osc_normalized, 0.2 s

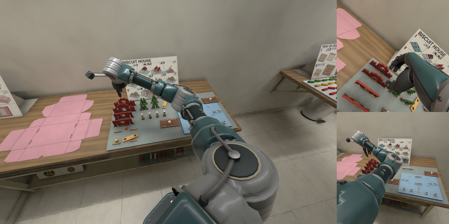R 696 -204 202, 4 9 -100, 92 -40 0, 34, tips 15 22 124, 24 71 125, 6 71 125, -10 40 66, -21 39 60. Base. Head -43 49. Camera 112 -57 629, 48 -45 -75, -68 -73 0

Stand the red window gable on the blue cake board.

[0.199, -0.067, -0.139, 0.013, -0.005, -0.101, 0.29, 0.000, 0.000, 0.000, 0.000, 0.000, 0.000, 0.000, 0.000, 0.000, 0.000, 0.000, 0.000, 0.000, 0.000, 0.000, 0.000, 0.000, 0.000, 0.000, 0.000]
